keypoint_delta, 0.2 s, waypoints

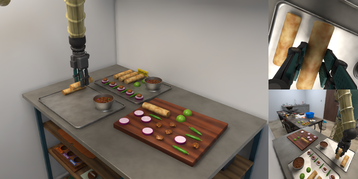R -284 555 1253, 0 100 0, 77 0 -64, 35. Base. Camera 639, 0 43 90, 100 0 0

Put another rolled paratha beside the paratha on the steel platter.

R484516507507500500494500499 B500500500
